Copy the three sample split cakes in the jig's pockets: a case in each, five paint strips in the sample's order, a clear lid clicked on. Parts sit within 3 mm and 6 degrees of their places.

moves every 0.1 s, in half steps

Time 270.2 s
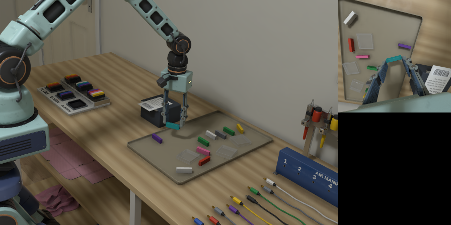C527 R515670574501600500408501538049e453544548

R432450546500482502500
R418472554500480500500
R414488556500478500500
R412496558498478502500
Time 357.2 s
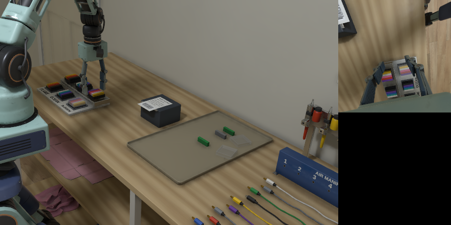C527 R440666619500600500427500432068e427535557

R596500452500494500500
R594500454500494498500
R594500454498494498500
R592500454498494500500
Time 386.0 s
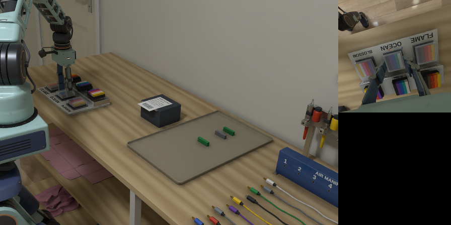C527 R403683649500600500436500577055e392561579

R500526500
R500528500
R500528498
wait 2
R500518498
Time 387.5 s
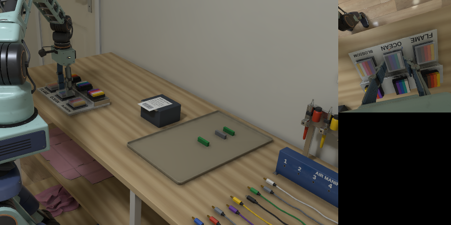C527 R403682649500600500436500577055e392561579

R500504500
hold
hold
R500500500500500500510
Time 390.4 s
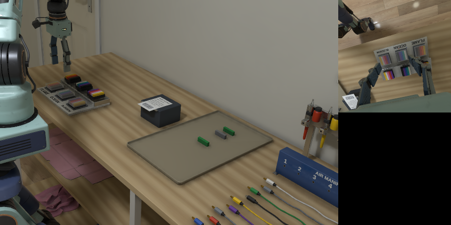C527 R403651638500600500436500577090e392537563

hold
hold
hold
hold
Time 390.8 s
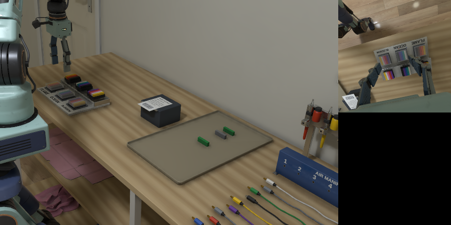C527 R403651638500600500436500577090e392537563

done
